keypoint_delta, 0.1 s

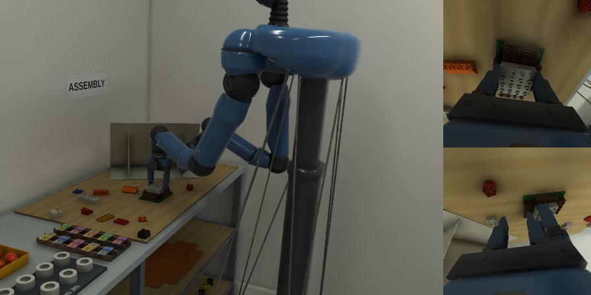R -129 570 1827, -46 88 6, -22 -5 -97, 37. L -233 635 1781, 0 100 0, 94 0 -35, 62. Base. Camera 690, 1 25 97, 100 -6 0

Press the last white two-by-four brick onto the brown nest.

R499501501500499499500499499 L500509499491500503509501496 B500500500
